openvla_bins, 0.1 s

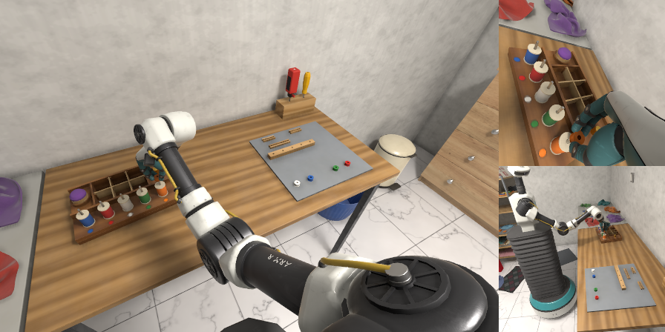R -284 30 729, -3 71 70, -95 -24 20, 12, tips 15 31 124, 24 57 126, 6 60 125, -10 43 56, -22 41 51. Base. Head -37 43. Camera 1453, 2 -71 -70

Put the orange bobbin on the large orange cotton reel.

127 128 130 128 128 128 0 128 128 128 128 128 128 128 128 128 128 128 128 128 128 128 128 128 128 128 128
